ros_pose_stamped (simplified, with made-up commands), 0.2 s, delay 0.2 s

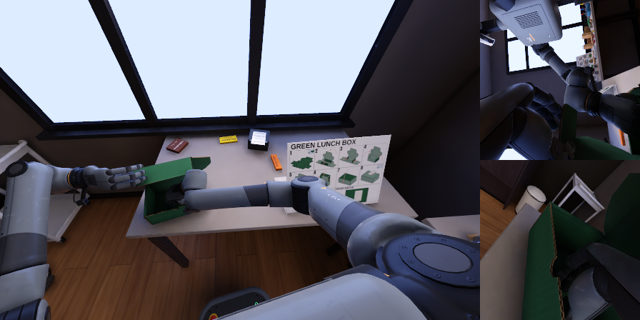R 524 142 802, 9 -1 -100, 43 90 3, 29, tips 17 23 124, 25 68 125, 6 68 124, -15 69 121. L 544 226 1004, 44 -83 -35, 73 56 -40, 30, tips 19 -25 123, 26 -73 124, 6 -70 124, -14 -68 121. Base. Head -14 46. Camera 127 -20 1427, 67 -17 -72, -25 -97 0
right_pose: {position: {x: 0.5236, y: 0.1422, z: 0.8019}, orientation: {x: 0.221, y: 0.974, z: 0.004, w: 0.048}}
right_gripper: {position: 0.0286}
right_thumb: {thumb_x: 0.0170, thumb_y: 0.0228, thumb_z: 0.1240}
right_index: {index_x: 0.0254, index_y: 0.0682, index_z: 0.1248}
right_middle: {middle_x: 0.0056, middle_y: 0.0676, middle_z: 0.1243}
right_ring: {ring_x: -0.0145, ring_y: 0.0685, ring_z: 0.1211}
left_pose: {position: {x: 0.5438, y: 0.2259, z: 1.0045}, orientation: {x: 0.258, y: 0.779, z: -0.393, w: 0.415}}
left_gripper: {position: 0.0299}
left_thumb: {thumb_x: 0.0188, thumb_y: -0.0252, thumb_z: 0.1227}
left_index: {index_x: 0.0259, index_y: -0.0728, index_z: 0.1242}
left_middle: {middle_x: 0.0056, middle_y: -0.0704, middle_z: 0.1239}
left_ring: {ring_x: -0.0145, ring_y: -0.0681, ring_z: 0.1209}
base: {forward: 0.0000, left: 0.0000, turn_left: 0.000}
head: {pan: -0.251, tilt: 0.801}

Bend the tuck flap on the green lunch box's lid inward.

right_pose: {position: {x: 0.5243, y: 0.1412, z: 0.7985}, orientation: {x: 0.221, y: 0.974, z: 0.003, w: 0.048}}
right_gripper: {position: 0.0247}
right_thumb: {thumb_x: 0.0170, thumb_y: 0.0268, thumb_z: 0.1239}
right_index: {index_x: 0.0256, index_y: 0.0676, index_z: 0.1245}
right_middle: {middle_x: 0.0056, middle_y: 0.0678, middle_z: 0.1244}
right_ring: {ring_x: -0.0147, ring_y: 0.0689, ring_z: 0.1212}
left_pose: {position: {x: 0.5418, y: 0.2705, z: 1.0174}, orientation: {x: 0.199, y: 0.796, z: -0.434, w: 0.373}}
left_gripper: {position: 0.0343}
left_thumb: {thumb_x: 0.0168, thumb_y: -0.0209, thumb_z: 0.1238}
left_index: {index_x: 0.0259, index_y: -0.0715, index_z: 0.1247}
left_middle: {middle_x: 0.0056, middle_y: -0.0718, middle_z: 0.1242}
left_ring: {ring_x: -0.0145, ring_y: -0.0722, ring_z: 0.1209}
